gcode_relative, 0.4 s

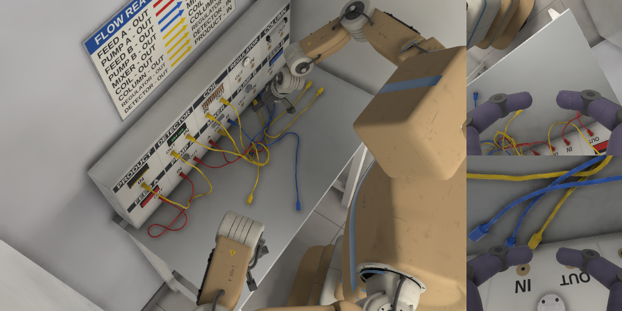R 489 -403 54, 44 -11 -89, 45 89 11, 21, tips 0 -19 130, 0 19 130. L 334 180 232, 9 -11 -99, 77 64 0, 22, tips 0 20 130, 0 -19 131. Base. Camera 134 492 1390, 25 -44 -86, -93 -35 -9

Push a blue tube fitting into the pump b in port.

T1 G91 G1 X14.4 Y-14.2 Z-11.0 A-3.7 B1.4 C-0.8 S21.6
T2 G91 G1 X0.9 Y0.1 Z-0.3 A0.0 B0.0 C0.0 S22.1
